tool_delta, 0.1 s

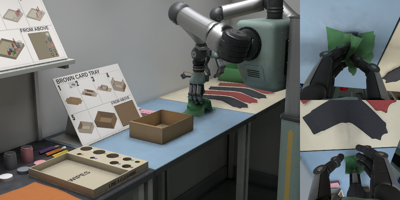R 326 481 2422, -1 100 0, 82 1 -57, 30, tips 0 -24 145, 23 23 147, 0 23 146, -23 23 147. L 233 585 2267, -1 100 -1, 56 1 83, 1, tips 0 7 143, 23 -7 145, 0 -12 147, -23 -6 145. Base. Camera 646, 0 25 97, 100 1 0

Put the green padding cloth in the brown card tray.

R500500500500500500501t500500500i500500500m500499500r500499500 L500500491500500500499t500495498i500500499m500506498r500501500 B500500500
